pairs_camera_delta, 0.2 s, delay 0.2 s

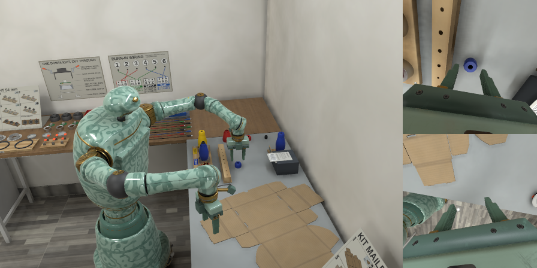R 32 321 1181, 7 87 50, 47 41 -78, 66. L 193 128 1753, 5 87 50, 100 -8 4, 49. Base. Camera 1045, -6 -87 -49

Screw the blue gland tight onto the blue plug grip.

R: position x=+0 y=+0 z=+0 | L: position x=+2 y=+6 z=+3 rotation rx=-0.1 ry=+0.0 rz=-0.5 | base forward=+0 left=+0 turn_left=+0.0
